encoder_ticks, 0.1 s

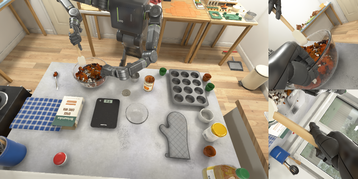R joints 126 59 -126 126 27 -36 -3, 532 -209 312, 92 -28 -27, 23 96 -18, 0, tips 64 98 76, 23 44 58, 6 45 53, -12 42 47, -28 38 44. L joints 52 12 -31 62 93 -92 -74, 496 17 103, -11 -40 -91, 23 88 -42, 0, tips 13 -38 123, 17 -54 125, 2 -49 124, -12 -48 122, -29 -49 109. Torso joints 382. Base. Camera 1067 416 865, -55 -17 -82, -35 94 4
3484,2722,620,3477,2356,1634,2011,0,64,98,76,23,44,58,6,45,53,-12,42,47,-28,38,44,2637,2183,1700,2754,3106,1001,1203,0,13,-38,123,17,-54,125,2,-49,124,-12,-48,122,-29,-49,109,382,0,0,2048

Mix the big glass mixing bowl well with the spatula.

3375,2711,641,3474,2251,1605,2046,0,64,95,79,23,45,56,6,47,53,-12,43,47,-28,40,43,2638,2181,1699,2751,3107,1002,1201,0,9,-68,109,20,-35,117,5,-39,118,-12,-48,122,-29,-48,108,382,0,0,2048
